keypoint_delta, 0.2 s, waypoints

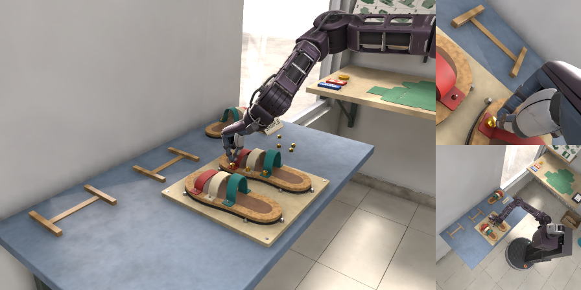R 46 455 862, -1 100 1, -80 -2 60, 0, tips 11 36 104, 14 44 105, 5 37 59, -8 35 52, -18 33 47. Base. Camera 513, 1 44 90, 100 -2 0

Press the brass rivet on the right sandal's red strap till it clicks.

R517475516508500495492500507t502487500i499512500m500500503r500500502l500500500 B500500500
